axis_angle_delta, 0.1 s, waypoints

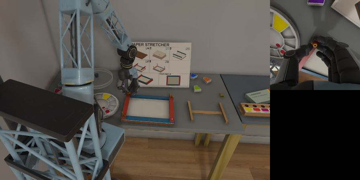R 549 43 69, 0 1 -100, 71 -70 0, 12, tips 0 -19 176, 30 16 178, 0 17 178, -30 16 179. Base. Camera -348 -398 864, 72 31 -62, 40 -92 0

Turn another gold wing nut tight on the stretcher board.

position: -0.1 0.0 0.0; rotation: 0.00 0.01 -1.00 47.8; gripper: 1.0; thumb: 0.0 0.1 0.1; index: 0.0 0.0 0.0; middle: 0.0 -0.2 0.0; ring: 0.0 -0.1 -0.1
base: 0.0 0.0 0.0
